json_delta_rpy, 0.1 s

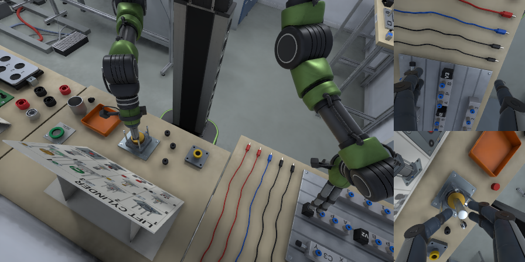R 474 -20 117, -16 -11 -98, -80 -57 19, 26, tips 0 -21 145, 12 22 146, -12 22 146. L 442 594 139, 0 0 -100, -100 0 0, 126, tips 0 75 145, 12 -74 147, -12 -74 147. Base. Camera 807 267 726, -56 -12 -82, -35 93 10

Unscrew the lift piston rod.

{"right": {"position": {"x": 0.7, "y": 0.9, "z": -0.7}, "grip": 0.16, "thumb": {"thumb_x": 0.0, "thumb_y": 5.8, "thumb_z": -0.3}, "index": {"index_x": 0.0, "index_y": -4.5, "index_z": 0.3}, "middle": {"middle_x": 0.0, "middle_y": -5.4, "middle_z": 0.3}}}
